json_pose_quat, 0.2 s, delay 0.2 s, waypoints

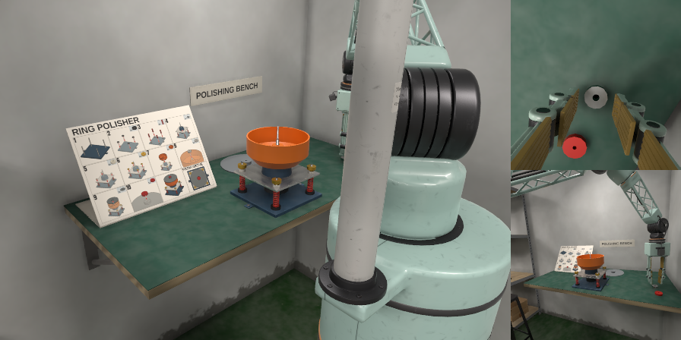R 648 -715 56, 0 0 -100, 33 -95 0, 50. Base. Camera -265 608 625, 68 -62 -39, -67 -74 1
{"arm": {"position": [0.648, -0.715, 0.056], "rotation": [0.001, -0.986, -0.165, 0.002], "gripper": 0.050}, "base": [0.000, 0.000, 0.000]}

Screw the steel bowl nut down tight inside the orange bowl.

{"arm": {"position": [0.648, -0.715, 0.050], "rotation": [-0.001, -0.986, -0.164, 0.000]}}
